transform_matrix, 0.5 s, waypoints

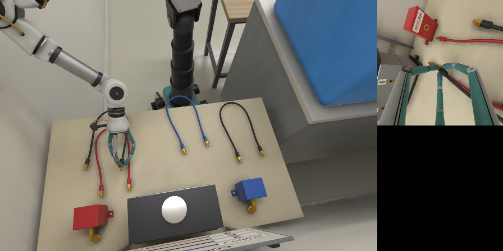R 468 -490 916, 64 -31 -70, -63 31 -72, 14, tips 0 -12 199, 13 6 199, -13 6 199. Base. Camera 731 -354 1716, -35 21 -91, 42 90 5
matrix: -0.440 -0.625 0.644 0.468 -0.898 0.309 -0.313 -0.490 -0.003 -0.717 -0.698 0.916; gripper: 0.014; thumb: 0.000 -0.012 0.199; index: 0.013 0.006 0.199; middle: -0.013 0.006 0.199
base: 0.000 0.000 0.000

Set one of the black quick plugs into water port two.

matrix: -0.345 -0.622 0.703 0.537 -0.938 0.229 -0.259 -0.367 0.000 -0.749 -0.663 0.916; gripper: 0.001; thumb: 0.000 -0.011 0.198; index: 0.008 0.005 0.198; middle: -0.008 0.005 0.198
